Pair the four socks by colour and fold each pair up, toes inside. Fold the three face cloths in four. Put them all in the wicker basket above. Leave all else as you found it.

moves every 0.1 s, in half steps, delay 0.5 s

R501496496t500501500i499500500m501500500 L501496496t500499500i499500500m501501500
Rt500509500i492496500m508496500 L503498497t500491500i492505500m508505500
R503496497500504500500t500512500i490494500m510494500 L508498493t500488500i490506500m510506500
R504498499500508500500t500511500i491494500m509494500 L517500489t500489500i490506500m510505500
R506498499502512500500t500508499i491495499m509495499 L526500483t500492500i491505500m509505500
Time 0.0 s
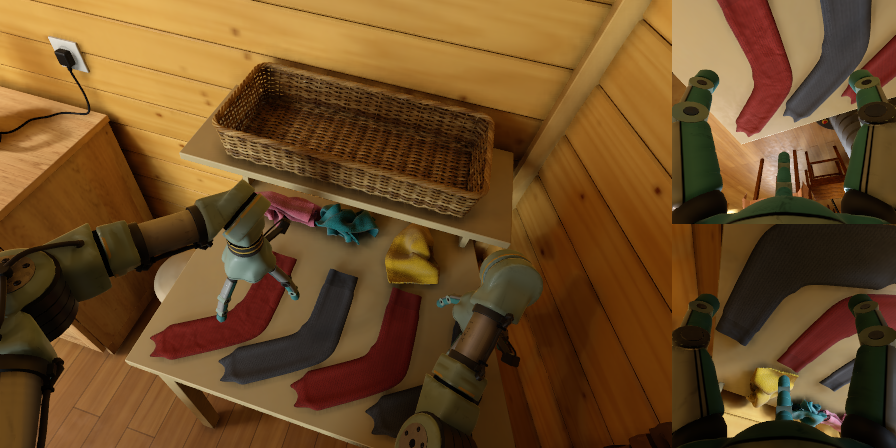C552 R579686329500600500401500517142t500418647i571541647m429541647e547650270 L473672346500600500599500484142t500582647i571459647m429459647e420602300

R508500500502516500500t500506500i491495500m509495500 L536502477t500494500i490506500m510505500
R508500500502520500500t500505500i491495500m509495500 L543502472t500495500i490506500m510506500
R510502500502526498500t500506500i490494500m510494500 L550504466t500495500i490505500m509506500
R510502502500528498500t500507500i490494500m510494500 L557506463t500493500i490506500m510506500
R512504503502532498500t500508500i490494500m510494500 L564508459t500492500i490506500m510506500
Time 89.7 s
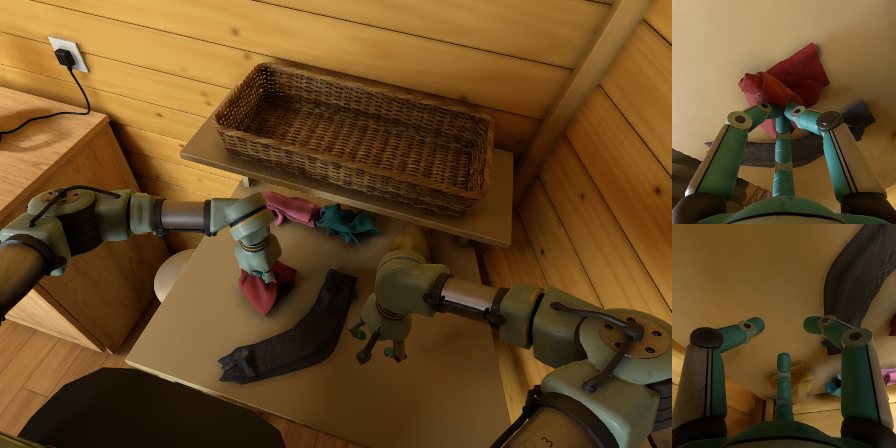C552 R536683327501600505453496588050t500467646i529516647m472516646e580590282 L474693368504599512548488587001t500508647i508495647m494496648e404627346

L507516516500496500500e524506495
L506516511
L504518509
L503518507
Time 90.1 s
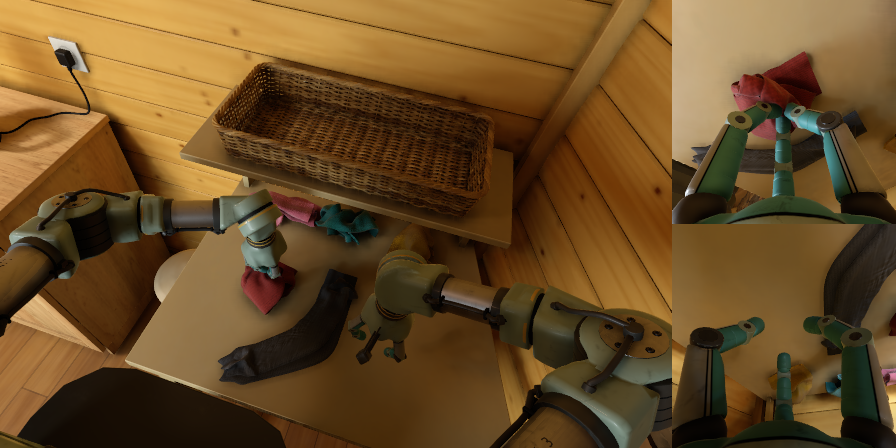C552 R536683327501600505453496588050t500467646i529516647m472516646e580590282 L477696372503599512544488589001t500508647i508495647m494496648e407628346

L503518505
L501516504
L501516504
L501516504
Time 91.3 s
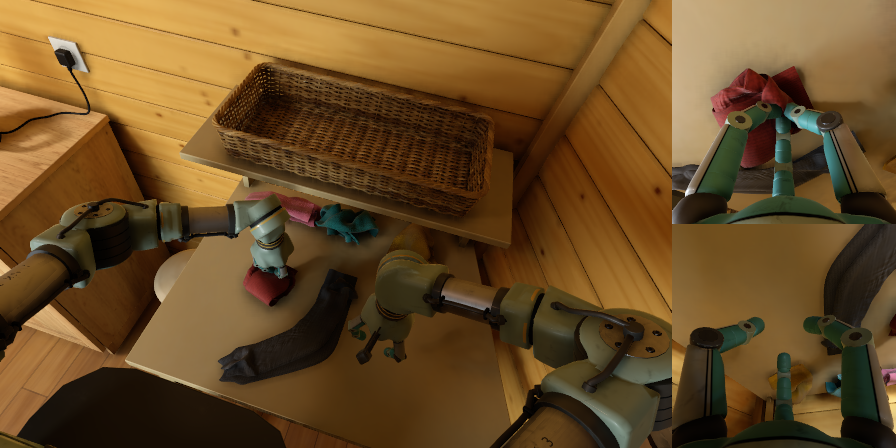C552 R536683327501600505453496588050t500467646i529516647m472516646e580590282 L479705378503599512542488590001t500508647i508495647m494496648e414631344

Lt500495493i489507489m510507488
Lt500515499i511494499m487493498
Lt500519501i517490501m481489500
Lt500520502i519489502m479488502
Lt500509500i510494501m489493501
Lt500502500i503498500m497498500
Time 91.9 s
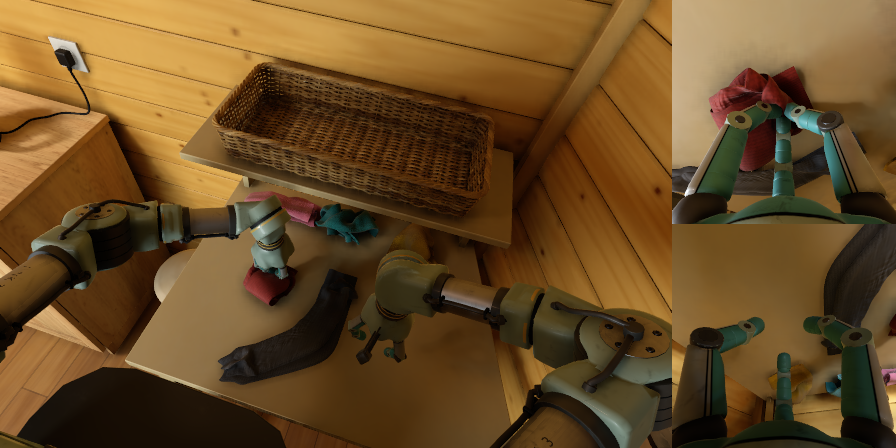C552 R536683327501600505453496588050t500467646i529516647m472516646e580590282 L480706378503599512542488590001t500509647i508495647m494496647e414631343

Lt500498500
hold
hold
hold
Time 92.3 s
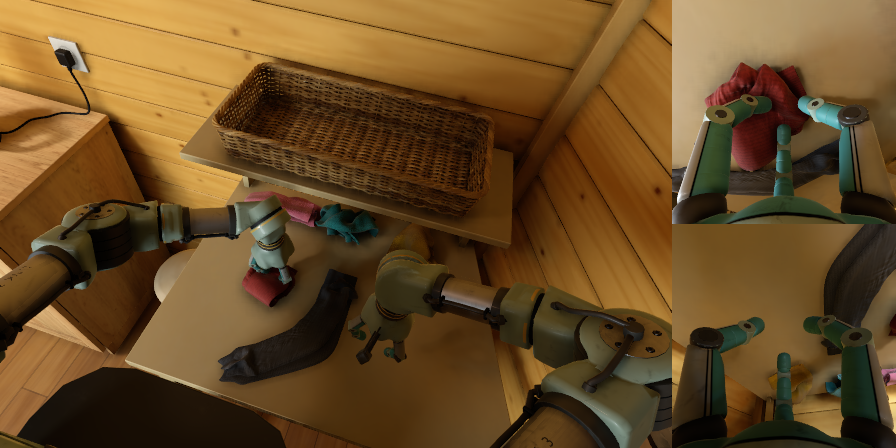C552 R536683327501600505453496588050t500467646i529516647m472516646e580590282 L480706378503599512542488590040t500529647i524487646m476486646e414631343

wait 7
L496494499
L497492497
L497484497
L497480497
L497472497
L497468495
L497464495
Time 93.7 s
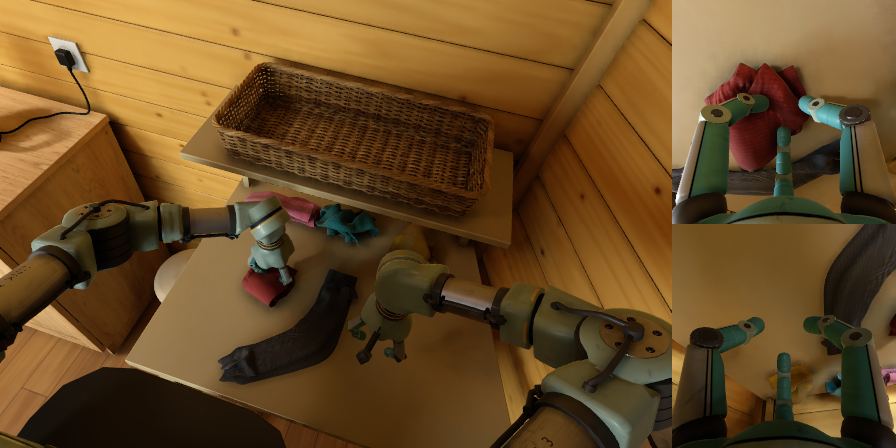C552 R536683327501600505453496588050t500467646i529516647m472516646e580590282 L480706378503599512542488590040t500528646i524486646m476486646e414631343

L497462495
L497460495
L497462493
L497464493
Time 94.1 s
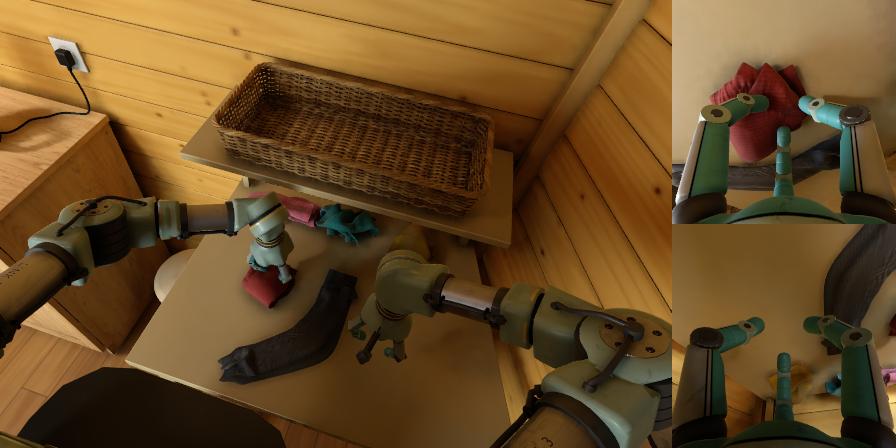C552 R536683327501600505453496588050t500467646i529516647m472516646e580590282 L479703378503599512542488590040t500528646i524486646m476486646e414630344

L497468493
L493472492
L491474492
L490474490
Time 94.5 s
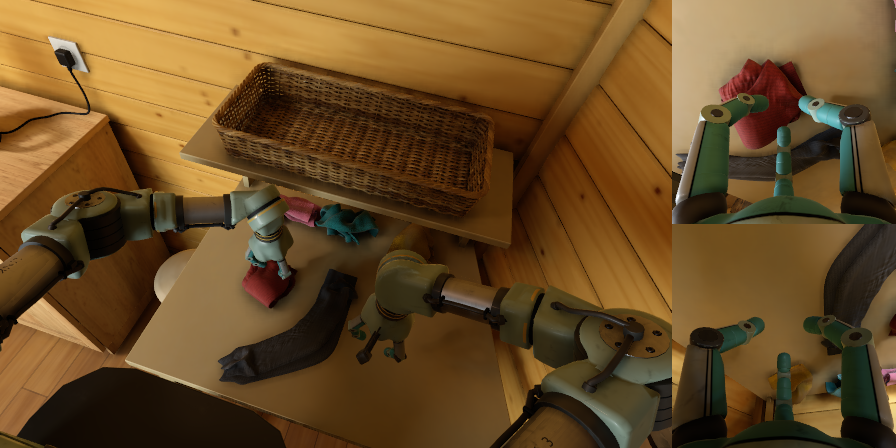C552 R536683327501600505453496588050t500467646i529516647m472516646e580590282 L479697377503599512542488590040t500528646i524486646m476486646e412627346

L486476487
L486478487
L485480486
L486484489
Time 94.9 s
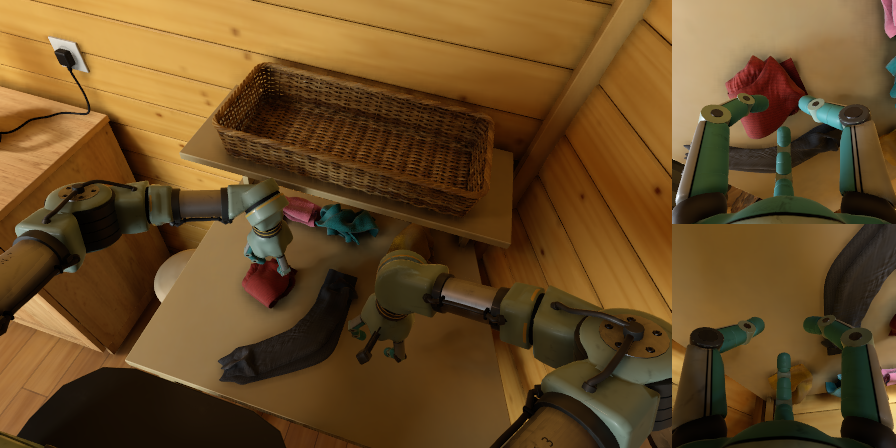C552 R536683327501600505453496588050t500467646i529516647m472516646e580590282 L479692376503599512542488590040t500528646i524486646m476486646e411624347

L488486491
hold
L497494495
hold
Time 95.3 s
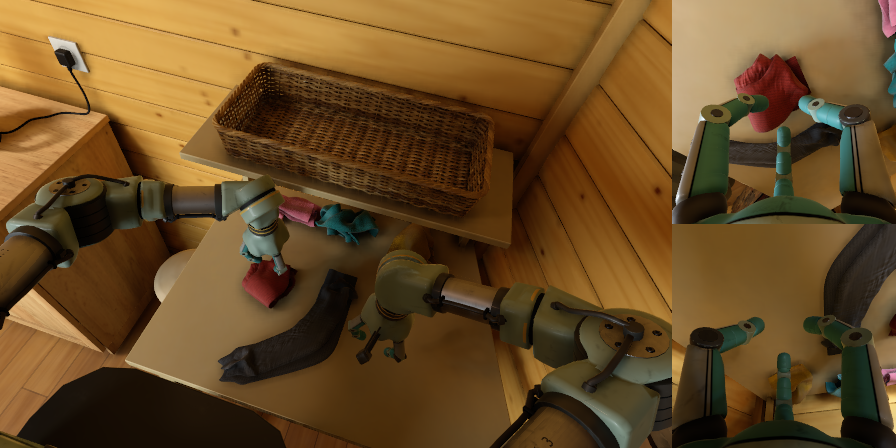C552 R536683327501600505453496588050t500467646i529516647m472516646e580590282 L477689374503599512542488590040t500528646i524486646m476486646e408621348

hold
hold
hold
R493498496500502500500t500493500i505504500m494504500
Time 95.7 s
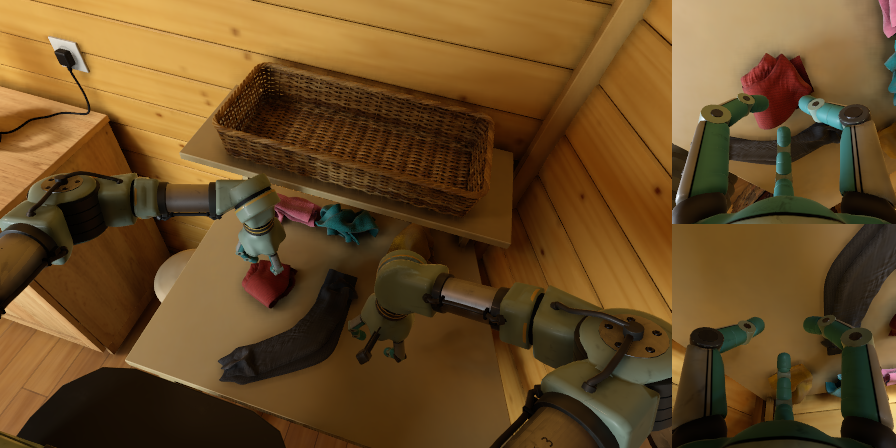C552 R536683327501600505453496588050t500467646i529516647m472516646e580590282 L476687373503599512542488590040t500528646i524486646m476486646e406620348

R486498497500504500500
R474500496500510500500i505503500
R462500496500514498500
R448502493500518498500
R438502493500522498500
R428504493500526500500
R418506491500530500500
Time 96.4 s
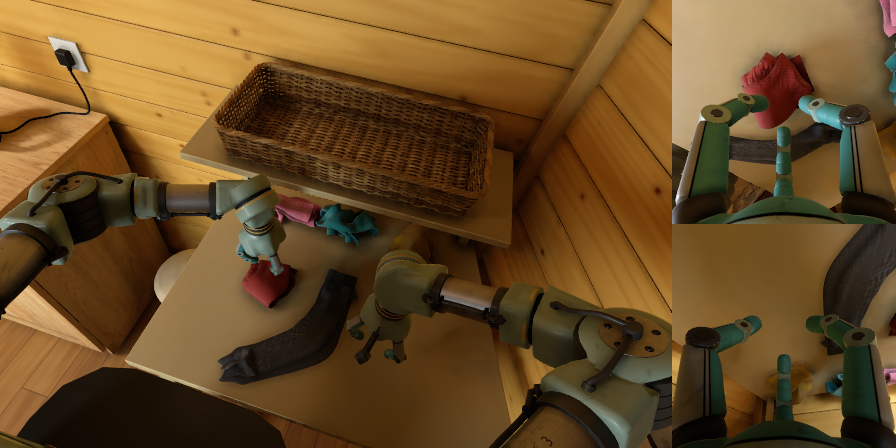C552 R536683327501600505454496589059t500462647i532519647m468519647e580590282 L476687373503599512542488590040t500528646i524486646m476486646e406620348

R412508491500532500500
R406508490500534498500
R400510489500536498500
R398510488500538498500
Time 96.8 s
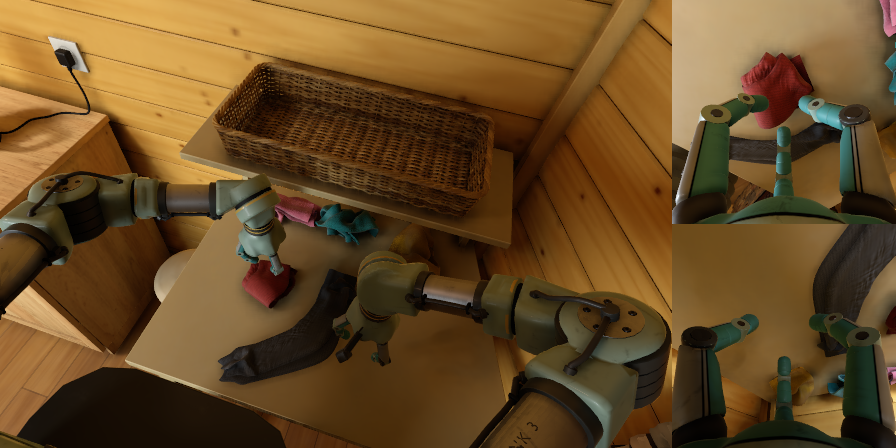C552 R529683327503600505462497592064t500460647i535520647m466520646e576589288 L476687373503599512542488590040t500528646i524486646m476486646e406620348

R396512488500538500500
R398512490500536500500
R398512488500534500500
R400514489500534500500
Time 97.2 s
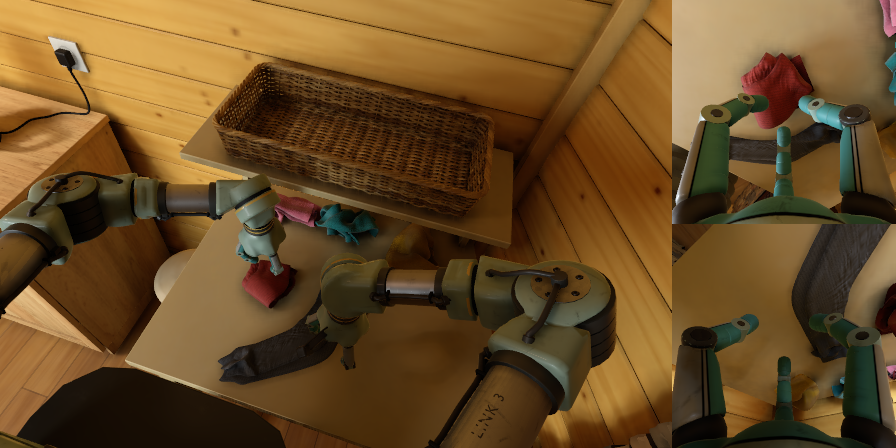C552 R515685326504600504479497598064t500460647i535520647m466520646e567589297 L476687373503599512542488590040t500528646i524486646m476486646e406620348

R404514488500532500500
R410516491500528500500
R418516491502524500500
R426516490502520500500
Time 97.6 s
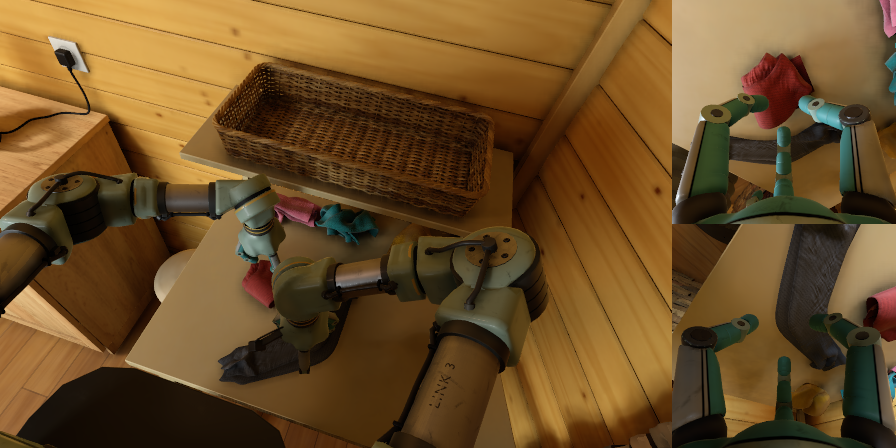C552 R498687324505600503500497600064t500460647i535520647m466520646e552590308 L476687373503599512542488590040t500528646i524486646m476486646e406620348

R437516490500514500500
R446516493500510500500
R455520492
R462524494
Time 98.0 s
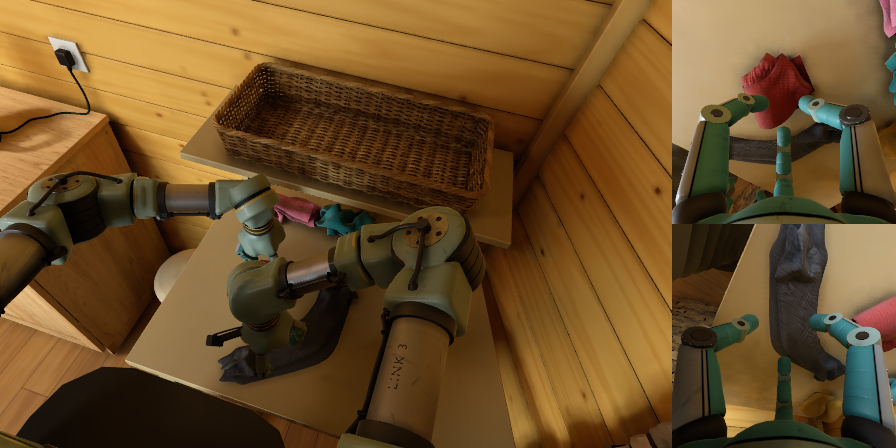C552 R482690322506600502518497598064t500460647i535520647m466520646e537592315 L476687373503599512542488590040t500528646i524486646m476486646e406620348

R469530493
R473534494
R479536493
R485534495
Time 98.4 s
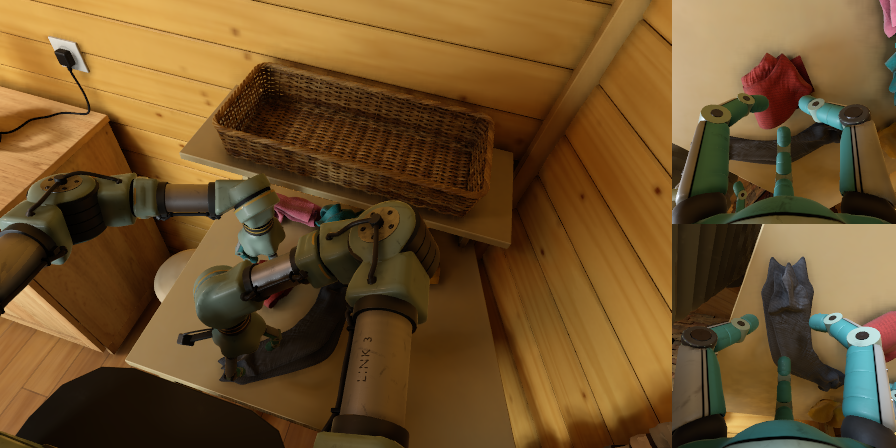C552 R471693321507600501528497596064t500460647i535520647m466520646e525595319 L476687373503599512542488590040t500528646i524486646m476486646e406620348

R491530496
R495528497
R497526497
R498526498
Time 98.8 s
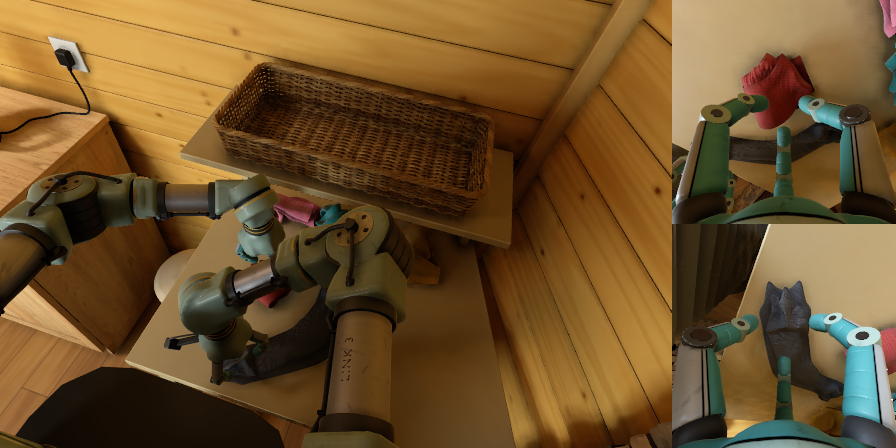C552 R465698321507600501529497596064t500460647i535520647m466520646e519599320 L476687373503599512542488590040t500528646i524486646m476486646e406620348

R498526498
R501524496
R500520498
R500516498
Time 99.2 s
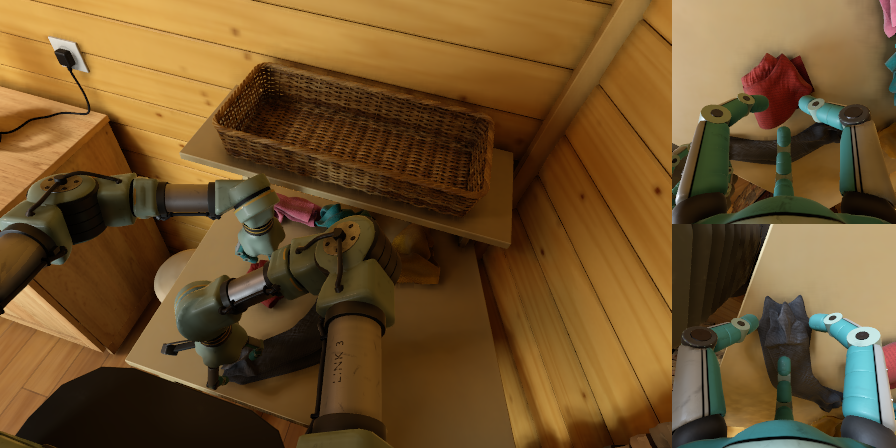C552 R463704320507600501529497596064t500460647i535520647m466520646e516604320 L475687373503599512542488590040t500528646i524486646m476486646e406620348

R498512498
hold
R501504496
R501502496
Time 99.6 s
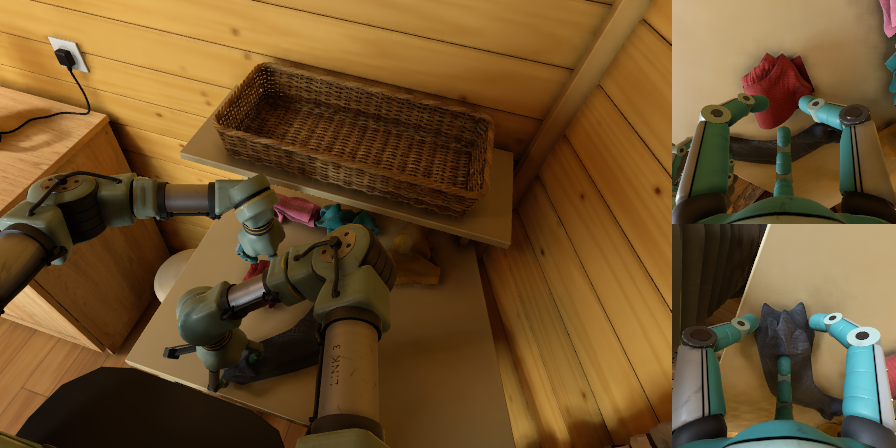C552 R462708320507600501529497596064t500460647i535520647m466520646e515608319 L475687373503599512542488590040t500528646i524486646m476486646e406620348

hold
Rm499500500
hold
hold
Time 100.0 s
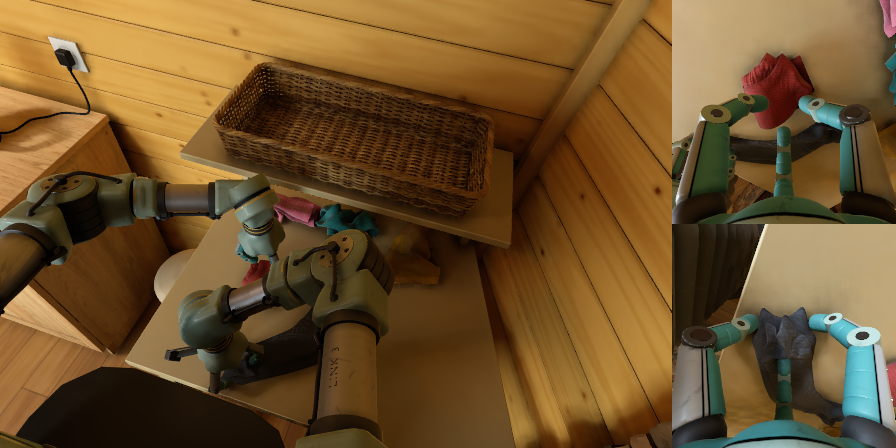C552 R462711320507600502529497596064t500460647i534520647m466520646e515611319 L475687373503599512542488590040t500528646i524486646m476486646e406620348

Rt500501500i499499500m501499500
Rt500505500i496497500m504498500
hold
Rt500505500m504498500
Rt500505500i496497500m504498500
Rt500505500m504497500
Rt500505500i496498500m504497500
Rt500505500i496498500m504497500
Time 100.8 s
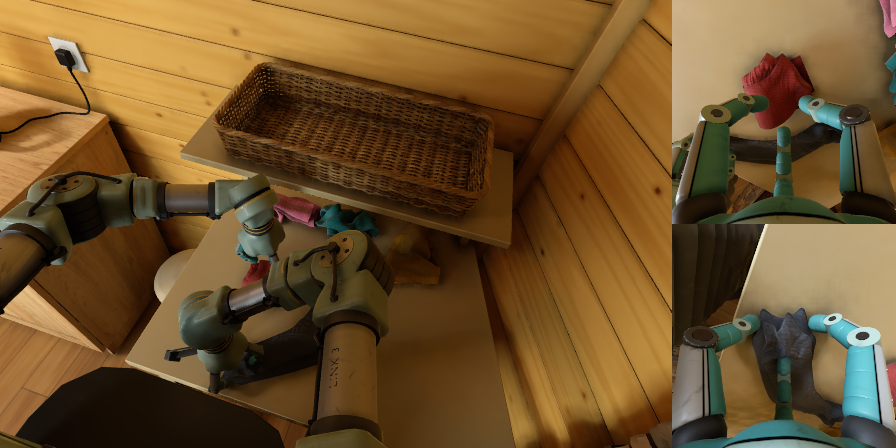C552 R462711320506600502529496596060t500463647i533520646m467519646e515611319 L475687373503599512542488590040t500528646i524486646m476486646e406620348

Rt500505500i496498500m504498500
Rt500505500i496498500m504498500
Rt500505500i496498500m504498500
Rt500505500i496498500m504497500
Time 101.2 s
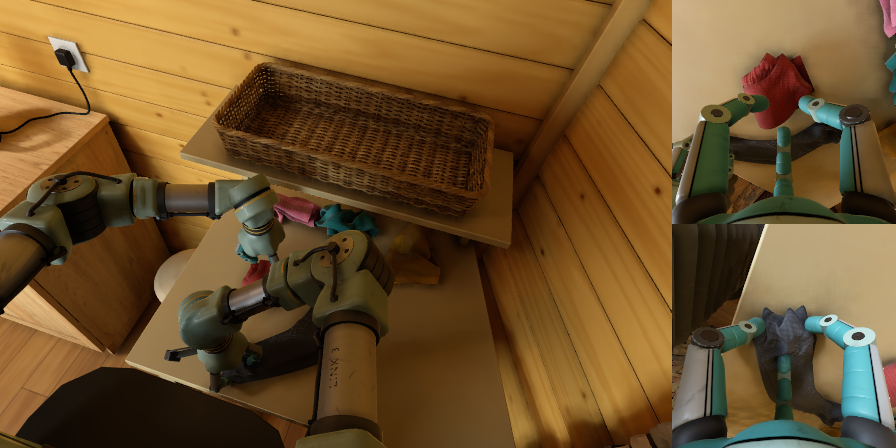C552 R462711320506600502529497596051t500468647i530517646m471517647e515611319 L475687373503599512542488590040t500528646i524486646m476486646e406620348

Rt500505500i497498500m504497500
Rt500505500i497498500m504497500
Rt500505500i496498500m504497500
Rt500505500i496498500m504497500
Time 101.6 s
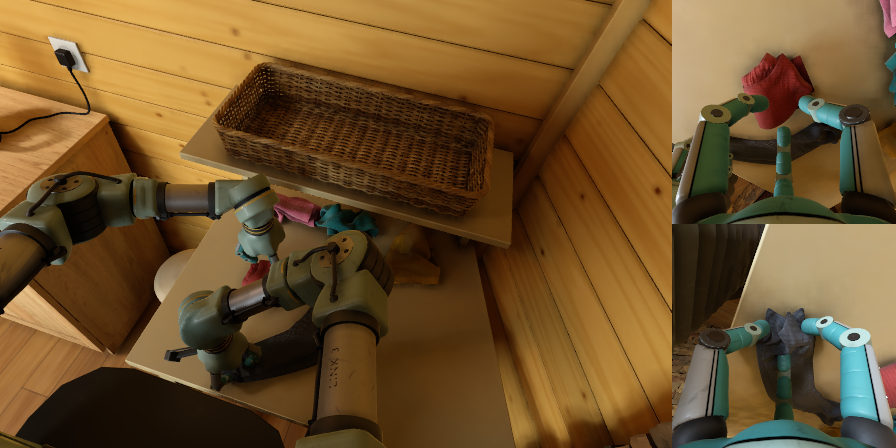C552 R462711320507600502528497596041t500474647i526515646m474515647e515611319 L476687373503599512542488590040t500528646i524486646m476486646e406620348

Rt500505500i496498500m505498500
Rt500505500i496498500m505498500
Rt500505500i496498500m505498500
Rt500505500i496497500m505498500
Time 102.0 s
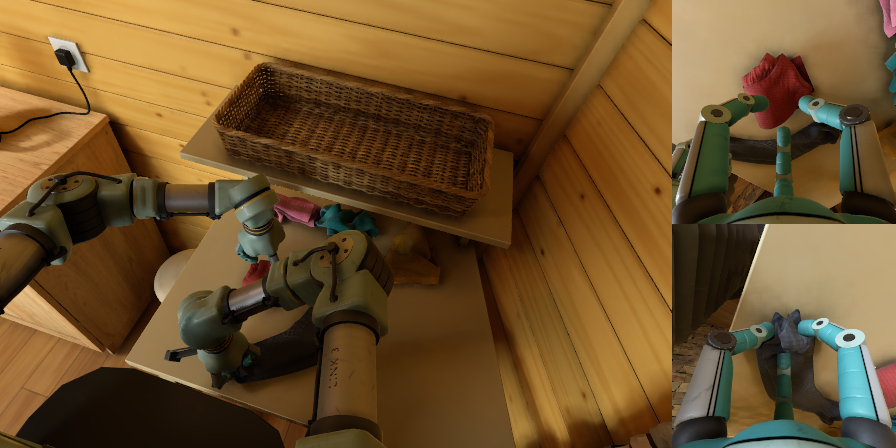C552 R462711320507600501528497596032t500480647i522513646m478513647e515611319 L476687373503599512542488590040t500528646i524486646m476486646e406620348

Rt500505500i496497500m505497500
Rt500506500i495497500m501500500
Rt500506500i495497500
Rt500507499i494497499
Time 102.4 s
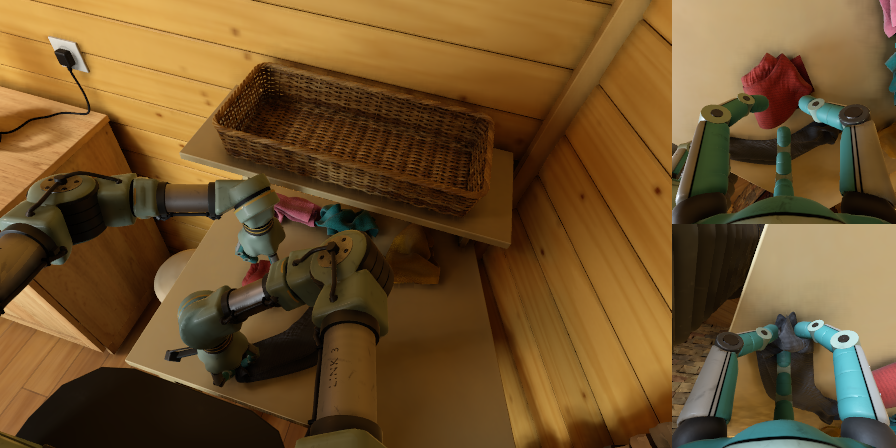C552 R462711320507600502528496596022t500486647i518511647m481511647e515611319 L476687373503599512542488590040t500528646i524486646m476486646e406620348

Rt500508499i494496499
Rt500503499i494495499
Rt500512493i487491492m513493494
Rt500525483i471481478m529483481
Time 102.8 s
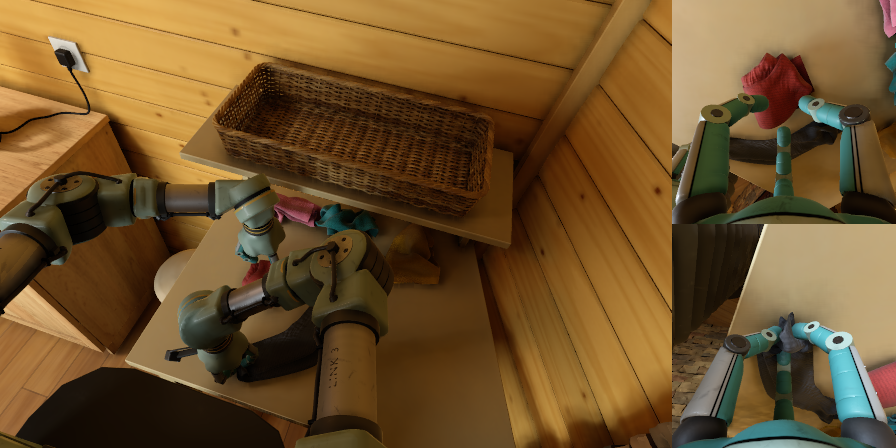C552 R462711320507600502528496596015t500491648i515509647m482510647e515611319 L476687373503599512542488590040t500528646i524486646m476486646e406620348

Rt500535473i461475462m539477467
Rt500535471i461474459m537478465
Ri461474460
Rt500534472
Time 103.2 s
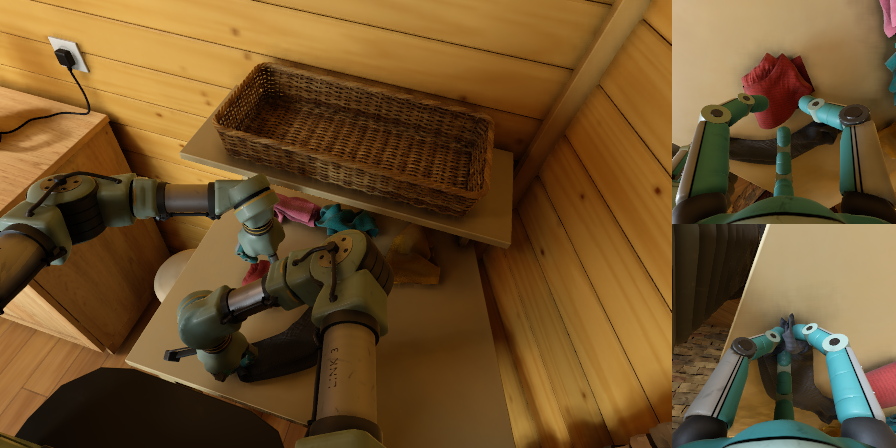C552 R462711320507600502528497596013t500494649i513510648m482511647e515610319 L475687373503599512542488590040t500528646i524486646m476486646e406620348

Rm536477466
R502500498
hold
R504500499
R504500499
R506500499
R506500499
R508500500
hold
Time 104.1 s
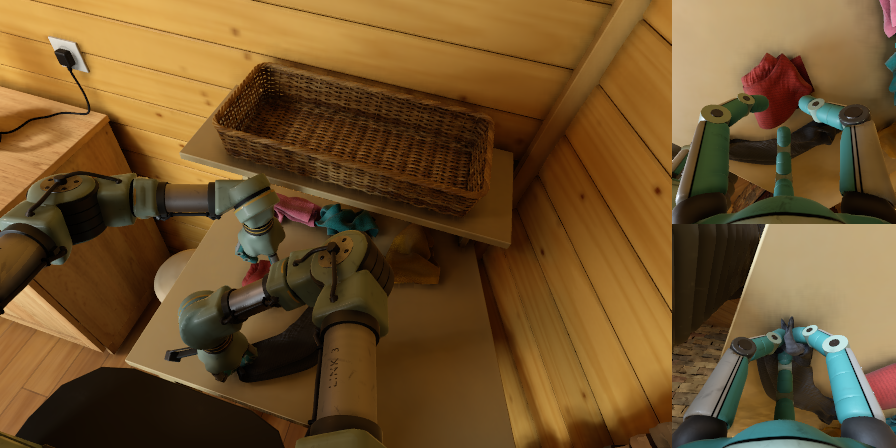C552 R462711320507600501528497596006t500497646i510511647m487509645e515611319 L475687373503599512542488590040t500528646i524486646m476486646e406620348

R508500500
hold
R506500499
R507500497
hold
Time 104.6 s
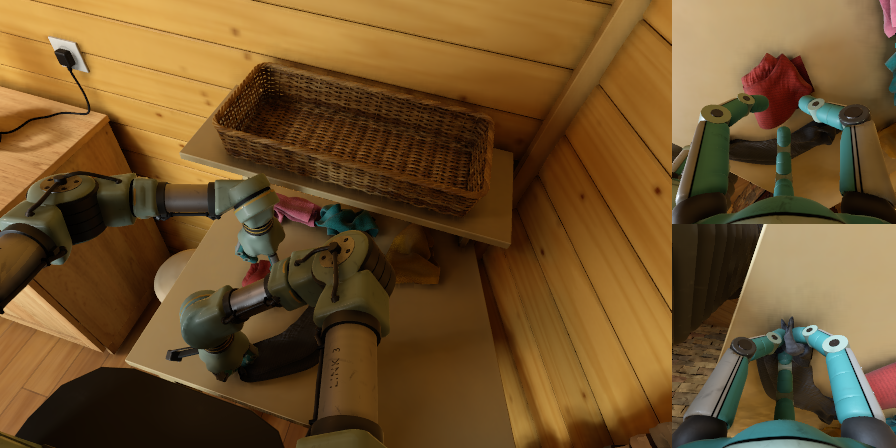C552 R463711320507600501528497596006t500497646i510511647m487509645e516611319 L475687373503599512542488590040t500528646i524486646m476486646e406620348

hold
R504502499
hold
hold
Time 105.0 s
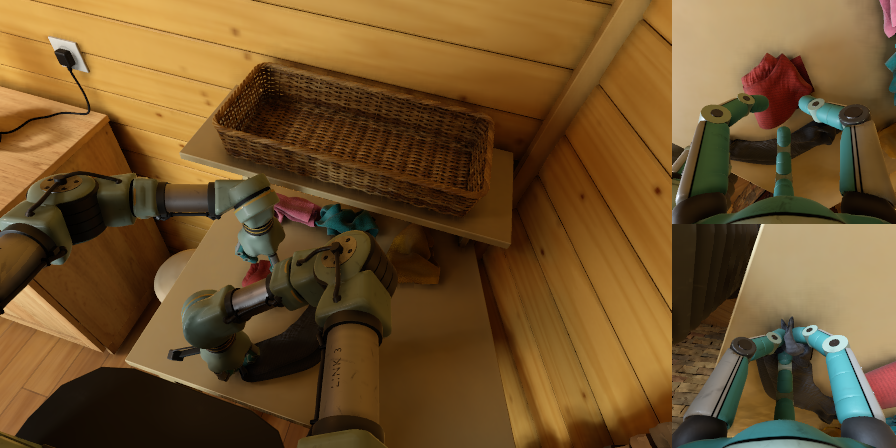C552 R464711321507600501528497596006t500497646i510511647m487509645e516611319 L475687373503599512542488590040t500528646i524486646m476486646e406620348

hold
R506496499
R508490500
R512482501
R513472499
R516464499
R518460500
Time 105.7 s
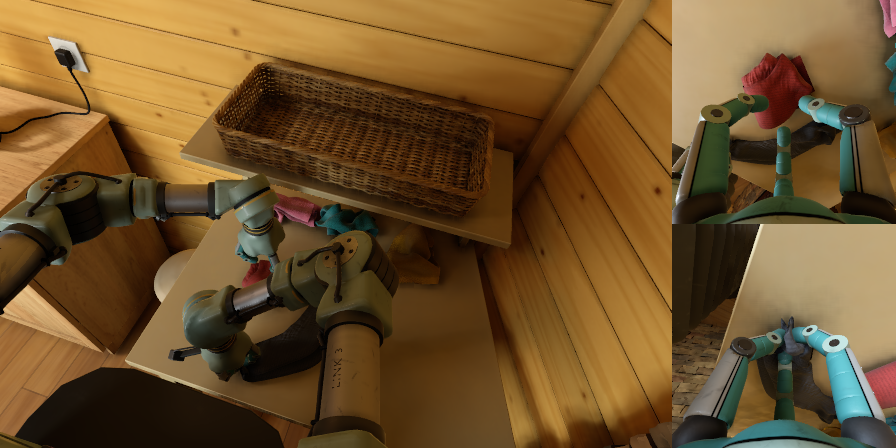C552 R464711321507600501528497596006t500497646i510511647m487509645e517611319 L475687373503599512542488590040t500528646i524486646m476486646e406620348

R524460503
R528462504500498502500e538474496
R534464505499496504500e549480492
R541464507499494506500
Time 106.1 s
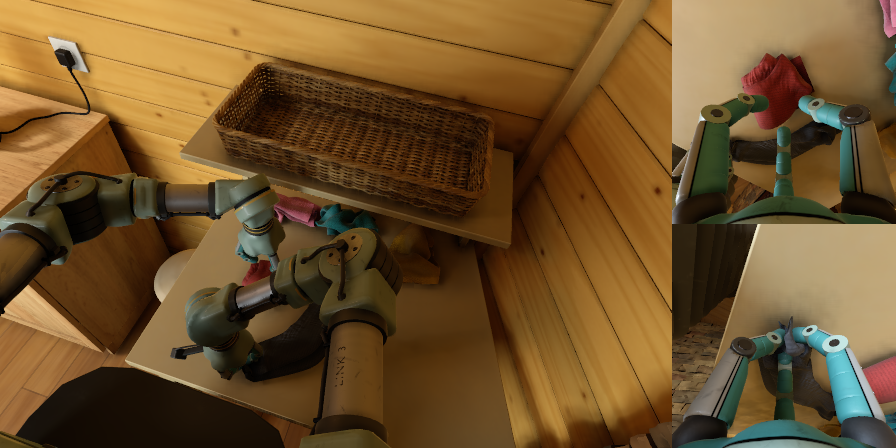C552 R465709321507600501529497596006t500497646i510511647m487509645e518609319 L476687373503599512542488590040t500528646i524486646m476486646e406620348

R543466509499492506500
R543466509498492508500
R537472508498494508500
R530478504499494506500
